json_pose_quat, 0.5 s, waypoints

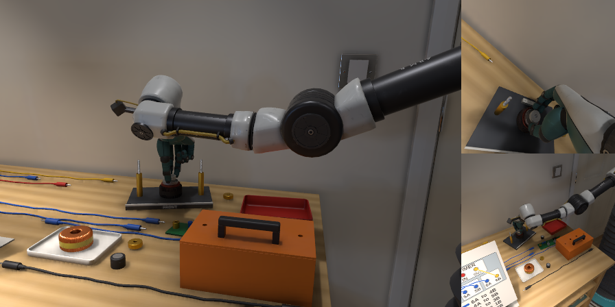R 570 -552 887, 0 -1 -100, -14 -99 1, 29, tips 15 25 125, 23 68 126, 7 68 126, -10 40 66, -22 39 60. Base. Camera 454 262 1138, -4 -97 -23, -100 3 3
{"arm": {"position": [0.570, -0.552, 0.887], "rotation": [0.003, 0.997, -0.072, 0.000], "gripper": 0.029, "thumb": [0.015, 0.025, 0.125], "index": [0.023, 0.068, 0.126], "middle": [0.007, 0.068, 0.126], "ring": [-0.010, 0.040, 0.066], "little": [-0.022, 0.039, 0.060]}, "base": [0.000, 0.000, 0.000]}

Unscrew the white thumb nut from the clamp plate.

{"arm": {"rotation": [0.000, 0.999, -0.051, -0.001], "gripper": 0.006, "thumb": [0.015, 0.033, 0.124], "index": [0.023, 0.061, 0.126], "middle": [0.007, 0.062, 0.126], "ring": [-0.010, 0.041, 0.066], "little": [-0.021, 0.039, 0.060]}, "base": [0.000, 0.001, 0.000]}
